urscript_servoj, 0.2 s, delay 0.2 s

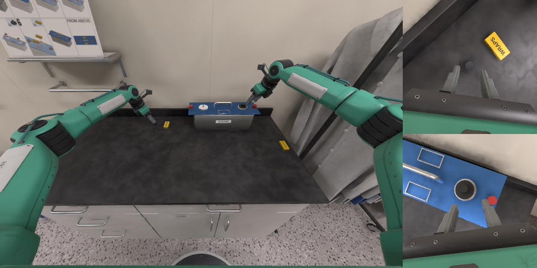R joints 95 38 -87 66 92 -69 -4, 818 -279 184, 40 24 -89, 52 -85 1, 47. L joints 85 33 -87 49 97 -71 -36, 828 311 50, 22 -26 -94, -77 -64 -1, 39. Torso joints 589. Base. Head 0 41. Camera 141 0 537, 75 0 -66, 0 -100 0
servoj([1.6539, 0.6661, -1.5182, 1.1492, 1.6115, -1.2107, -0.0675]) # right
rq_move(147) # right
servoj([1.4764, 0.5718, -1.5106, 0.8572, 1.7000, -1.2312, -0.6318]) # left
rq_move(165) # left
set_torso([0.589])
set_base([0.000, 0.000, 0.0000])
set_head([0.0017, 0.7205])

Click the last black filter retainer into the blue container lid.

servoj([1.6958, 0.7430, -1.5764, 1.2912, 1.5255, -1.2255, 0.2584]) # right
rq_move(133) # right
servoj([1.4739, 0.5682, -1.5101, 0.8518, 1.6993, -1.2293, -0.6340]) # left
set_torso([0.588])
set_base([0.000, 0.000, -0.0005])
